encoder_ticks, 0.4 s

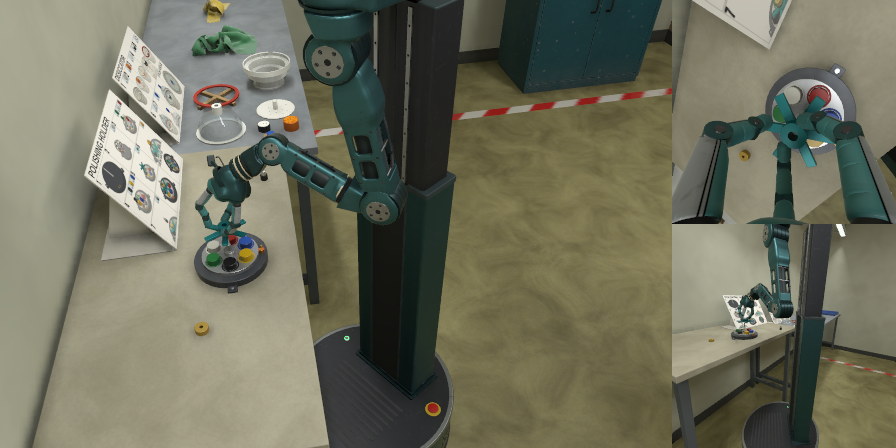R joints 62 -21 138 29 -61 151, 279 -225 130, 31 -21 -93, -77 52 -37, 35, tips 0 -24 152, 23 13 153, -23 13 153. Torso joints 779. Base. Camera 761 757 1018, -50 -57 -65, -73 68 -4
2756,1804,3614,2372,1357,3763,35,0,-24,152,23,13,153,-23,13,153,779,0,0,2048

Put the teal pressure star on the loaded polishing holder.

2769,1803,3602,2400,1361,3738,20,0,-25,152,13,7,149,-13,8,149,779,0,0,2048
